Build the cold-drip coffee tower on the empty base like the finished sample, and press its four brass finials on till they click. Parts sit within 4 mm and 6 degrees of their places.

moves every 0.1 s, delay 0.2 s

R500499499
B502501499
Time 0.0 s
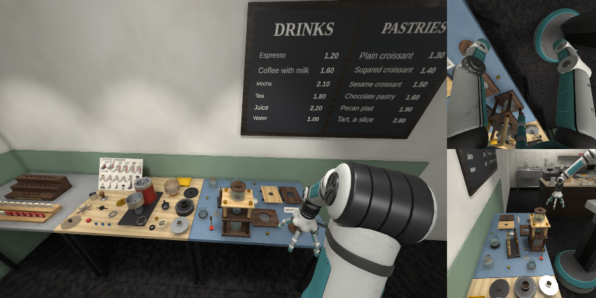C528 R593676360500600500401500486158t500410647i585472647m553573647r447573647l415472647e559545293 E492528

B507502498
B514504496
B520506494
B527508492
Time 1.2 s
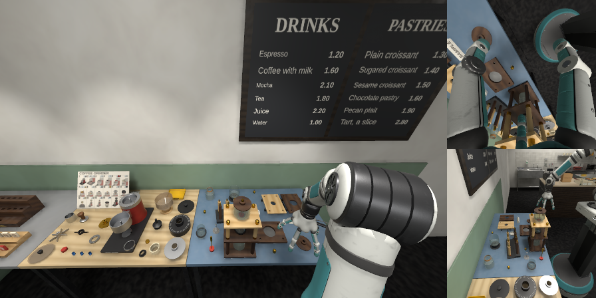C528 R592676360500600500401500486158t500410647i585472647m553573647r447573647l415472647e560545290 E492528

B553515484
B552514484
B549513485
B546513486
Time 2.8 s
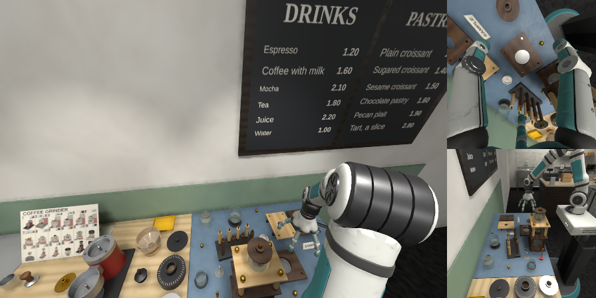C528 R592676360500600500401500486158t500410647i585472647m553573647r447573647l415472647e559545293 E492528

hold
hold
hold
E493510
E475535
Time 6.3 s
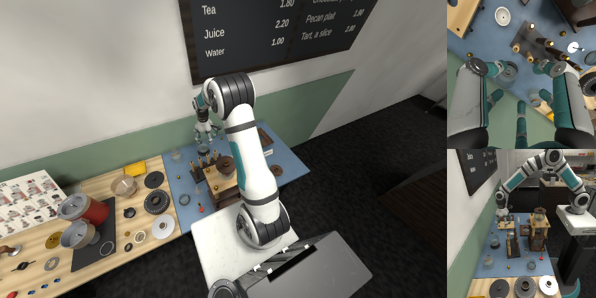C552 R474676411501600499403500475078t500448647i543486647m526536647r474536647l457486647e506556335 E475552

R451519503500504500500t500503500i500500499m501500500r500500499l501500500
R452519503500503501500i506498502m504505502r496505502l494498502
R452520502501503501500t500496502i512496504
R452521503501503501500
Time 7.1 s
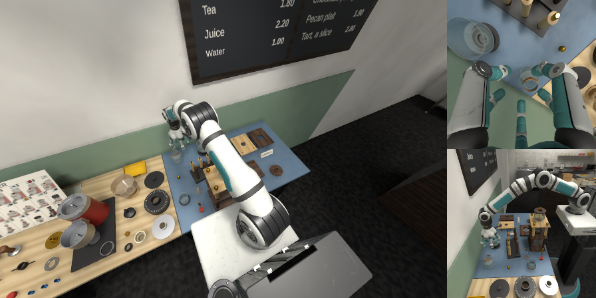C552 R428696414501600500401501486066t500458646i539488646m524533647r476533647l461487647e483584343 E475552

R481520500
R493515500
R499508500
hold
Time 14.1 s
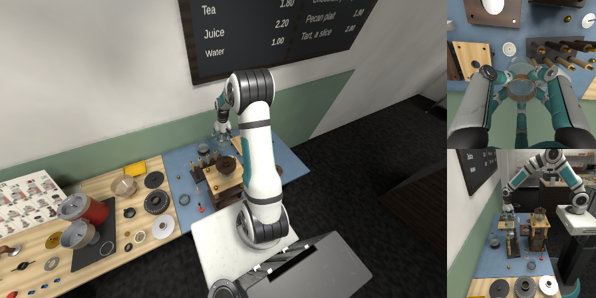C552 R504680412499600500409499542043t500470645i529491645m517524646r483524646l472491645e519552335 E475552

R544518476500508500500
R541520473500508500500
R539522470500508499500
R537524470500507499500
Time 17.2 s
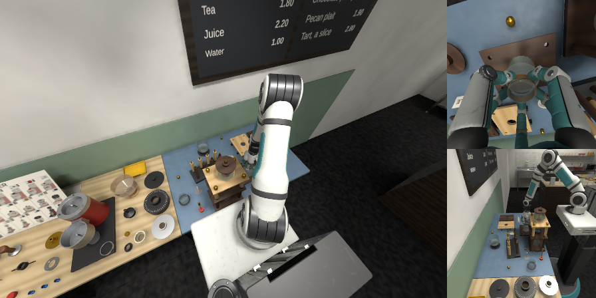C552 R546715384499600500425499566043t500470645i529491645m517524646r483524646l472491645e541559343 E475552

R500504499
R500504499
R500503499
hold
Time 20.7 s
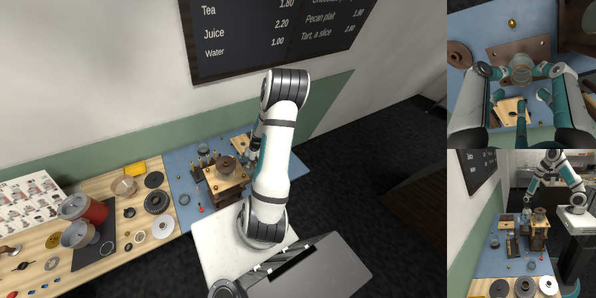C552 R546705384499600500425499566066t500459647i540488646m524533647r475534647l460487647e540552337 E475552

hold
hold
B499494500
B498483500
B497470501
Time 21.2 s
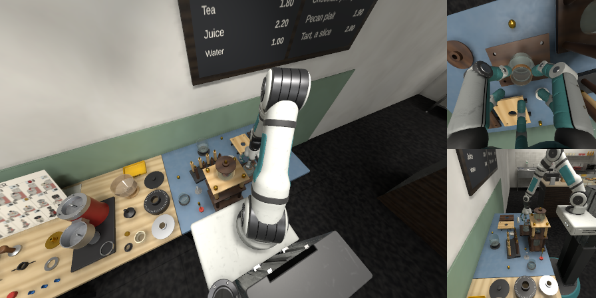C552 R546704384499600500425499566066t500459647i540488646m524533647r475534647l460487647e540552336 E475552

B496459501
B494451501
B494447501
B494445502
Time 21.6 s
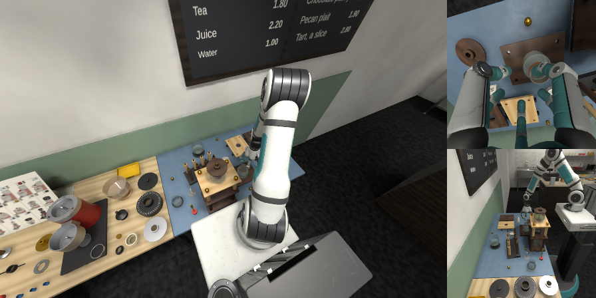C552 R547704384500600500425499566066t500459647i540488646m524533647r475534647l460487647e538552335 E475552

B494445502
B494448501
B495455501
B496464501
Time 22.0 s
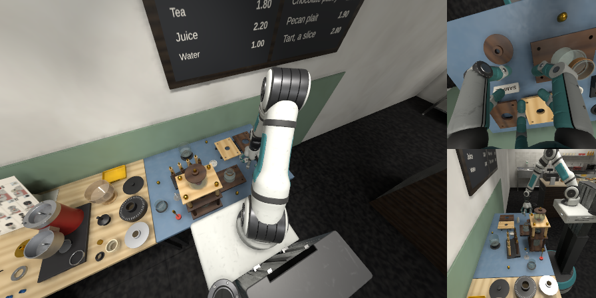C552 R546704384499600500425499566066t500459647i540488646m524533647r475534647l460487647e537552335 E475552

B497474501
B498486500
hold
hold
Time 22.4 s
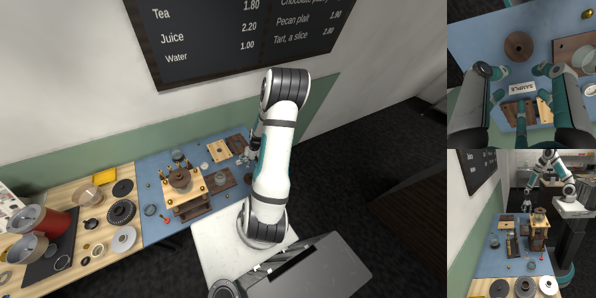C552 R545704383499600500425499566066t500459647i540488646m524533647r475534647l460487647e538552335 E475552

hold
hold
hold
hold
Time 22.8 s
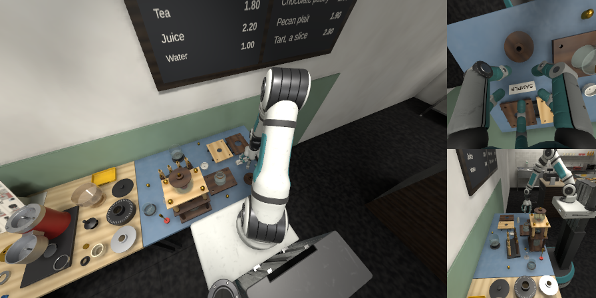C552 R546704384500600500425499566066t500459647i540488646m524533647r475534647l460487647e540552336 E475552

hold
hold
R494491499t500502500i498500500m499498500r502498500l503501500
R485484498t500505500i495501500m496495500r504495500l506502500
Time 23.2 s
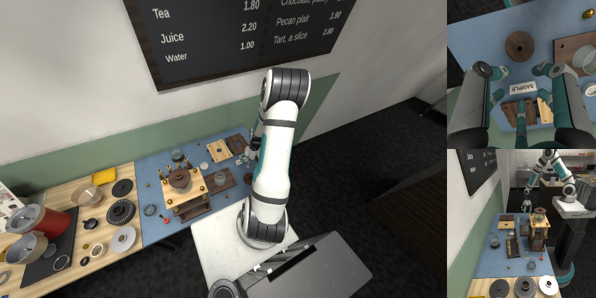C552 R546704384499600500425499566066t500459647i540488646m524533647r475534647l460487647e540552336 E475552

R471480497500499500500t500509500i492502500m495492500r505493500l509503500
R460479497t500510500i490503500m493491500r506491500l510503500
R452480497500499500500t500505500i490503500m496495500r504495500l506502500
R448481497500499500500t500505500i495502500m496495499r504495499l506502499
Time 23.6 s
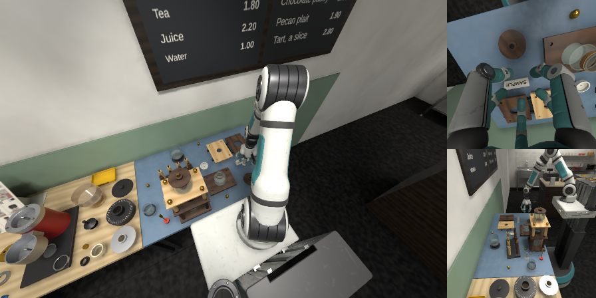C552 R536698383500600500425499566054t500465647i534489647m520528647r479529647l466489647e535548332 E475552

R447483497500498501500t500504500i495502500r503496499l505501499
R447484497500498501500t500506498i494502497m495492497r505493497l508503497
R447485496t500501500i499500500m499499500r501499500l501500500
R447485497500499501500t500504498i494502498m497495498r503496498l505502498
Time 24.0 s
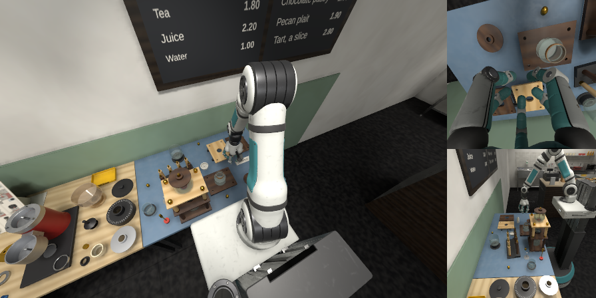C552 R514690382500600500423500564039t500472647i527491647m516523646r484523646l473491646e525544325 E475552

R447486497500498501500t500510496i487504494m493490494r507490494l512504494
R447486497t500501500i499500500m500499500r500499500l501500500
R447487497499498500500t500496502i505498502m503504502r497504502l496498502
R447488497r495507504l492497504
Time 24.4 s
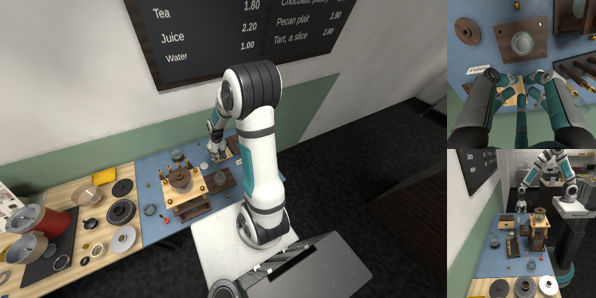C552 R490684381500600501422500562022t500480644i518494643m511515643r489515643l482494643e516543321 E475552

R447490497500498501500m503505502
R448493497
R451499497500499501500
R457504498
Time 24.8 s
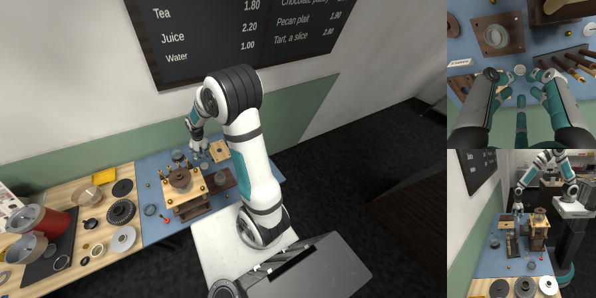C552 R467679380501600500420500560036t500473646i525492646m515521646r485521646l475492646e507544319 E475552

R467511498500499501500
R478517499
R488520499
R496519499
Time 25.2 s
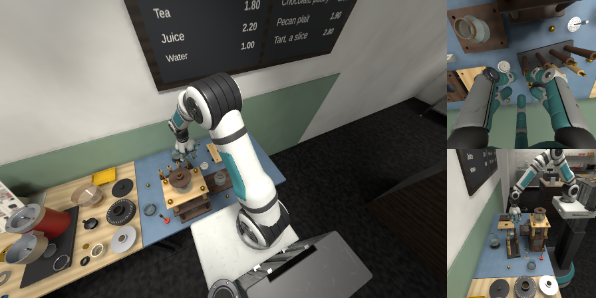C552 R449683379500600500420500559037t500473647i525492646m515521646r484521646l475492646e498549321 E475552

R500511499
hold
hold
R502499500
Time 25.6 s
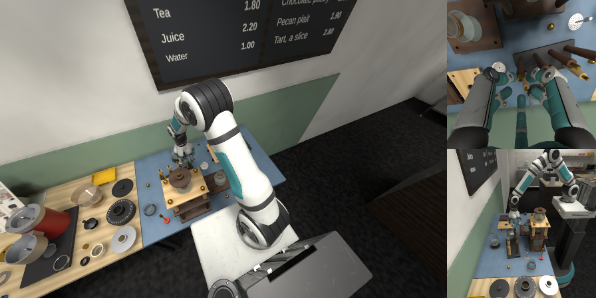C552 R447689379500600500420500559037t500473647i525492646m515521646r484521646l475492646e494554324 E475552

hold
R502499500
R503499500
hold
hold
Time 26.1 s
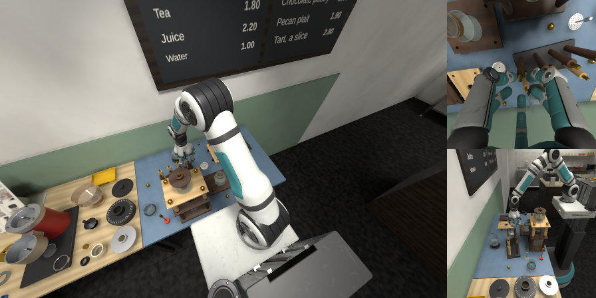C552 R447689379500600500420500559037t500473647i525492646m515521646r484521646l475492646e494554324 E475552

hold
R502508500
R502518500
R502524500
R501524500
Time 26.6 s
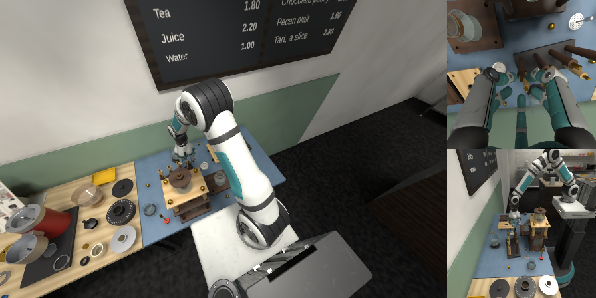C552 R447690379500600500420500559037t500473647i525492646m515521646r484521646l475492646e493554325 E475552

R501522499
R501518499
R502510499
hold
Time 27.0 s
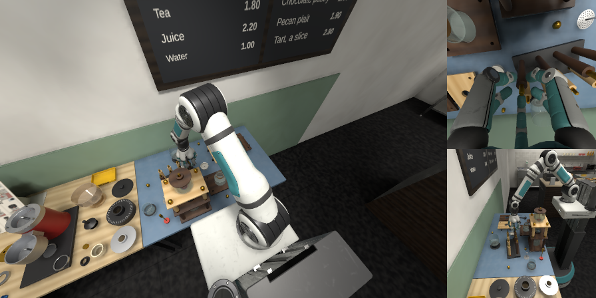C552 R448702379500600500420500559037t500473647i525492646m515521646r484521646l475492646e490560329 E475552

hold
hold
hold
R501499500
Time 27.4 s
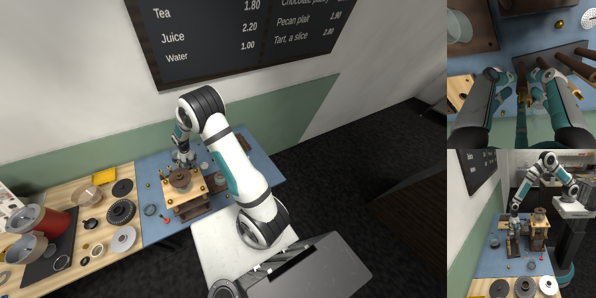C552 R448704379500600500420500559037t500473647i525492646m515521646r484521646l475492646e489562330 E475552

hold
R500499499
hold
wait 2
Rt500503500i498501500m499498500r502498500l502501500
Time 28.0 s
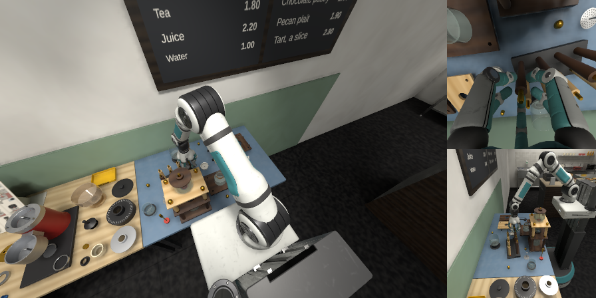C552 R447704379500600500420500559037t500473647i525492646m515521646r484521646l475492646e489562330 E475552

Rt500507500i495502500m496495500r504495500l506502500
Rt500510500i491503500m494492500r506492500l509503500
Rt500506500
Rt500505498i493503497m496493497r505493497l508503497
Rt500501500i499500500m500499500r500499500l501500500
Rt500501499i499500499m499499499r501498499l502501499
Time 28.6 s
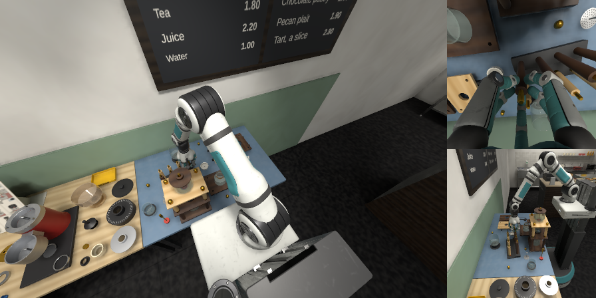C552 R447704379500600500420500559021t500482647i518494646m511515647r489515647l482494647e489562330 E475552

Rt500509496i489504495m492490494r507490494l512504494
Rt500516491i479507487m486482486r513481486l522507486
Rt500519489i475508483m484478482r516478482l526509482
R502494500l525508482
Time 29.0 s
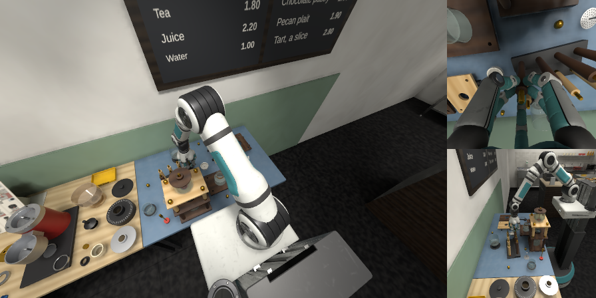C552 R447704379500600500420500559019t500482646i517494646m511514646r490514646l483494646e489562330 E475552

R502486500t500518489
R503480500
R506477502
R514475507
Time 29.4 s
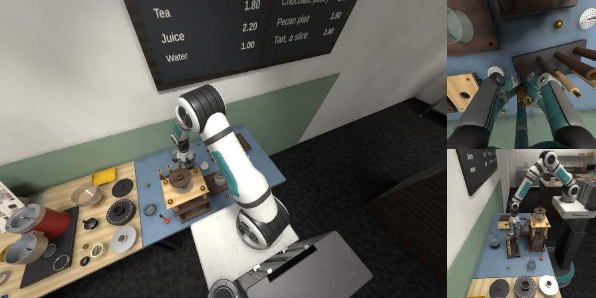C552 R448702379500600500420500559015t500484646i515495645m509513645r491513645l485495645e490560329 E475552

R525475513
R535477518
R542479520500499500500
R548483516
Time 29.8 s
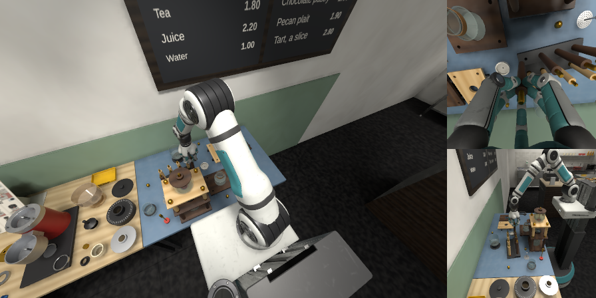C552 R453692383500600500420500559015t500484646i515495645m509513645r491513645l485495645e496554327 E475552

R551486509
R552488501
R553490494
R553493488
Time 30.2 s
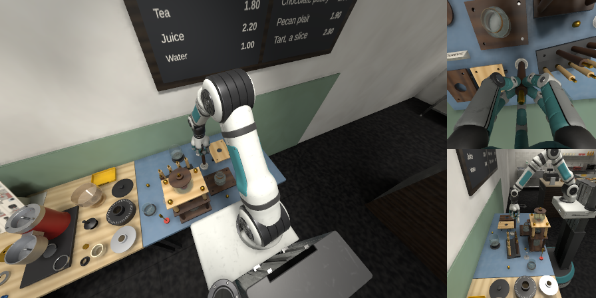C552 R473685389499600500419499559015t500484646i515495645m509513645r491513645l485495645e507549326 E475552

R552496483
R549500479
R546504474
R541509469
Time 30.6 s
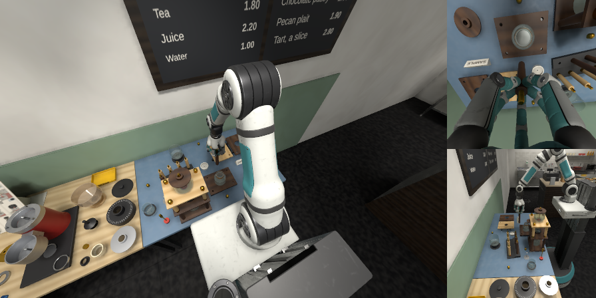C552 R495682385499600500419499559015t500484646i515495645m509513645r491513645l485495645e518543321 E475552

R535515464500499499500
R528520465
R521523472
R514523481
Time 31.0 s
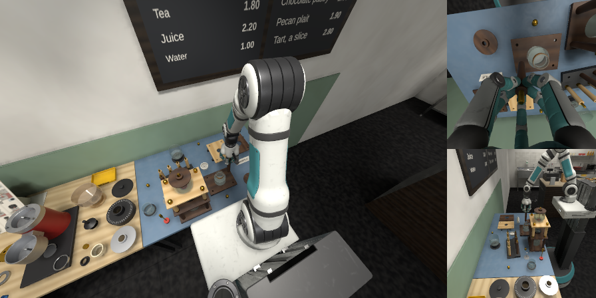C552 R512686372499600500419499558015t500484646i515495645m509513645r491513645l485495645e524539316 E475552

R507521491
R503515497
R501506499
hold
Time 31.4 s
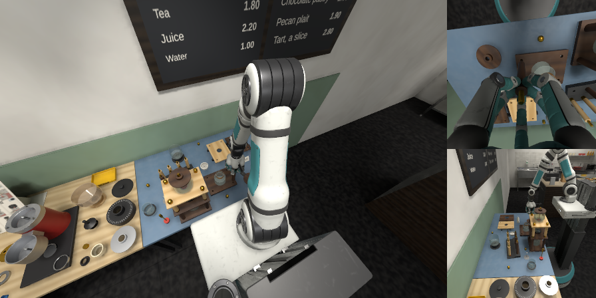C552 R519696364500600500418500558015t500484646i515495645m509513645r491513645l485495645e526541321 E475552

Rl525506483
R501499499
hold
hold
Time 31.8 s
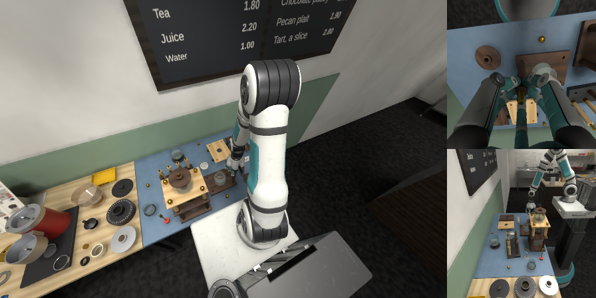C552 R519698363500600500418500558015t500484646i515495645m509513645r491513645l485495645e526542322 E475552

R500502499t500519488m484480483
R500504499
R500505499
R501505499
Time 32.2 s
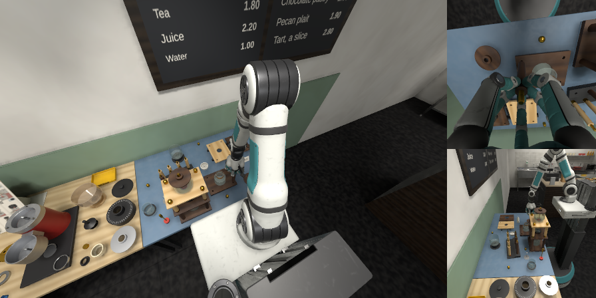C552 R519699363500600500418500558015t500484646i515495645m509513645r491513645l485495645e525542323 E475552

R501505499
R501504500
R501504499
R501505499
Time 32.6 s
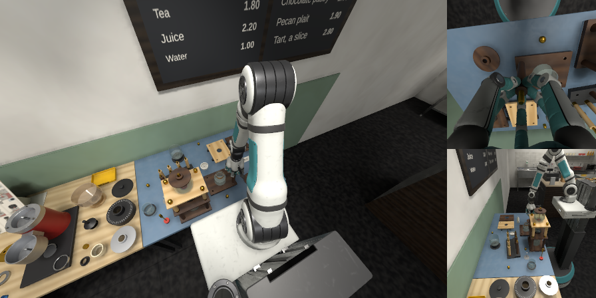C552 R519701363500600500418500558015t500484646i515495645m509513645r491513645l485495645e525544325 E475552

R501505499
R501505499
R501505499
R501503499
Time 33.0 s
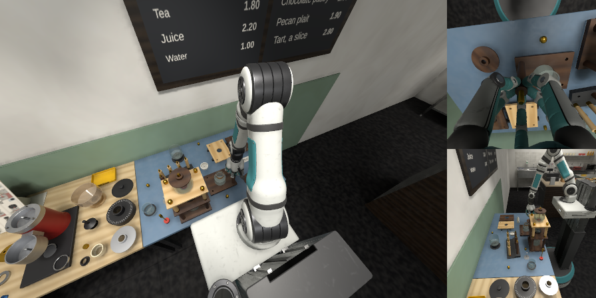C552 R519703363500600500418500558015t500484646i515495645m509513645r491513645l485495645e525545327 E475552

R501499499
hold
hold
hold
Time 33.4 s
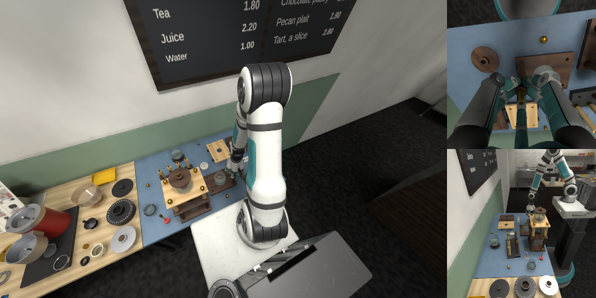C552 R519704364500600500418500558015t500484646i515495645m509513645r491513645l485495645e525546328 E475552

hold
Ri476506484m485480483l525507482
Rt500512493i484504491m490486490r510486490l517505490
Rt500503498i496501498m497497498r503496498l504501498
Rt500499500i501500500m500501500r500501500l499500500
hold
Rt500499500m500501500r500500499
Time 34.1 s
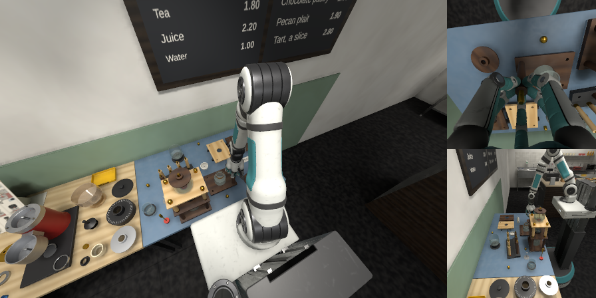C552 R519704364500600500418500558017t500483646i516495645m509513646r490513646l484495646e525546328 E475552

Ri500500499r500500499l500500499
Rt500497499i503499499m502503499r498502499l497499499
Rt500492500i508497500m505507500r495507500l492497500
Ri509497501m506507500r494508501l491497501
Rt500495501i506498502m504505501r496505501l494498501
R500497499m502502501
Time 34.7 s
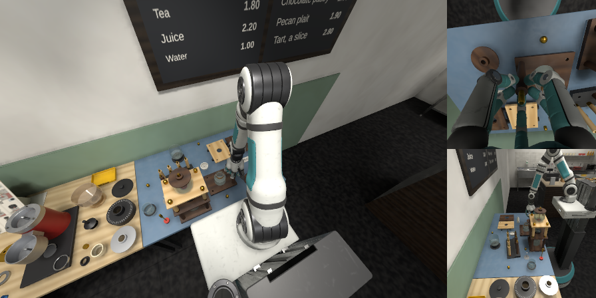C552 R519704363500600500418500558029t500477646i521493645m513518645r487518645l479493645e525546328 E475552

R500490499
R501481499
R501472499
R499469500
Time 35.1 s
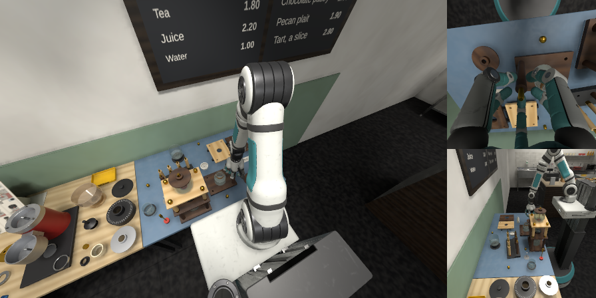C552 R519701363500600500418500558037t500474647i526492647m516522647r485521646l475492646e525545326 E475552

R494474502
R486481505
R473485510
R461487515
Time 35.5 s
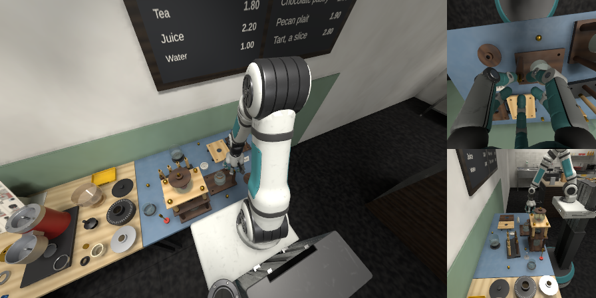C552 R517690364500600501419500558037t500474647i526492647m516522647r484521646l475492646e526539316 E475552

R454490516
R451492517
R449494518
R449495517500501501500
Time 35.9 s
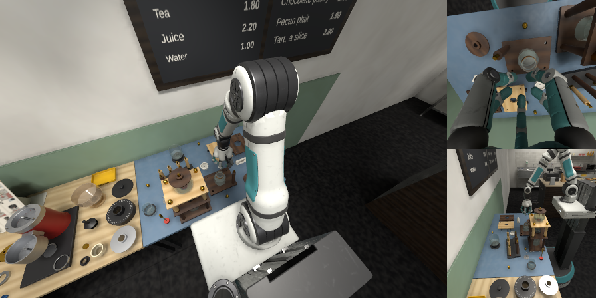C552 R499685370501600500419500558037t500474647i526492647m516522647r484521646l475492646e520539314 E475552

R449496515
R449496513
R448496510500500501500
R448497505
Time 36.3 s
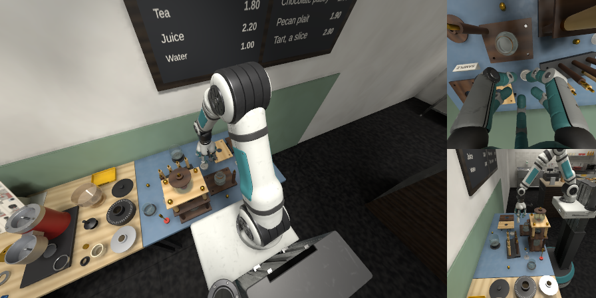C552 R476683378501600500419500559037t500474647i526492647m516522647r484521646l475492646e511543319 E475552

R449497499
R452498493
R454500486
R459503482
